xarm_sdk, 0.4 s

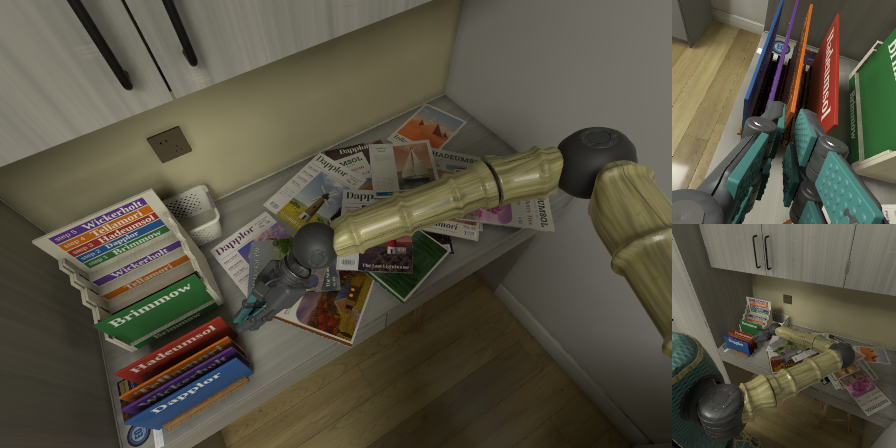R 669 158 193, -2 77 -64, 100 4 1, 11. Base. Camera 340 66 909, 52 -20 -83, -46 -89 -7
arm.set_servo_cartesian([669.1, 157.8, 192.9, 178.7, -50.3, 93.2])
arm.set_gripper_position(84)
base.move(0.0, 0.0, 0.0)

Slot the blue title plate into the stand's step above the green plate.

arm.set_servo_cartesian([626.7, 181.6, 170.5, 179.1, -51.4, 93.5])
arm.set_gripper_position(106)
base.move(-0.1, 0.0, 0.0)
